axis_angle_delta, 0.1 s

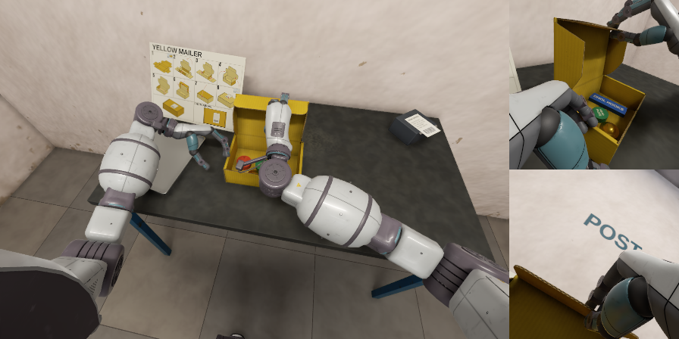R 701 56 1039, 91 2 -41, 41 0 91, 2, tips 22 47 153, 30 70 156, 6 70 154. L 596 250 873, -42 -57 -70, -78 63 -4, 62, tips 22 -17 153, 30 -100 154, 6 -99 155. Base. Head 11 54. Camera 122 14 1519, 57 12 -81, 20 -98 0

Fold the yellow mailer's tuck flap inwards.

right position: 0.0 -0.1 -1.7; rotation: -0.03 1.00 0.00 3.0; gripper: 0.8; thumb: 0.0 -0.5 -0.1; index: -0.1 0.4 -0.1; middle: 0.0 0.4 -0.1
left position: 0.0 -0.1 -0.9; rotation: 0.66 0.75 -0.07 2.1; gripper: 6.3; thumb: 0.0 0.0 0.0; index: -0.3 0.2 0.0; middle: 0.0 -0.4 0.0
base: 0.0 0.0 0.0
